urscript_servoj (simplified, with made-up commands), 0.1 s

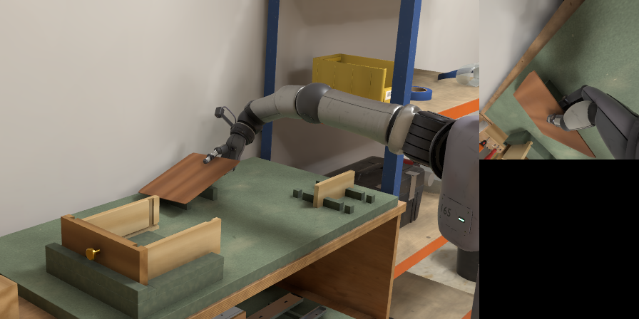R joints 107 57 -59 43 92 -97 55, 385 -612 100, 86 50 -4, -3 -2 -100, 1, tips 13 32 105, 18 46 106, 3 45 105, -10 43 103. Torso joints 655. Base. Camera 884 922 612, -34 -89 -30, -94 34 4
servoj([1.8596, 0.9869, -1.0354, 0.7468, 1.6035, -1.6936, 0.9670])
rq_move(252)
set_thumb([0.013, 0.032, 0.105])
set_index([0.018, 0.046, 0.106])
set_middle([0.003, 0.045, 0.105])
set_ring([-0.010, 0.043, 0.103])
set_torso([0.655])
set_base([0.000, 0.000, 0.0000])

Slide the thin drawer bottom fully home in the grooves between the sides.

servoj([1.9405, 0.9868, -1.0250, 0.8448, 1.6260, -1.7516, 0.9069])
rq_move(254)
set_thumb([0.014, 0.039, 0.103])
set_index([0.018, 0.042, 0.104])
set_middle([0.003, 0.046, 0.105])
set_ring([-0.010, 0.041, 0.102])
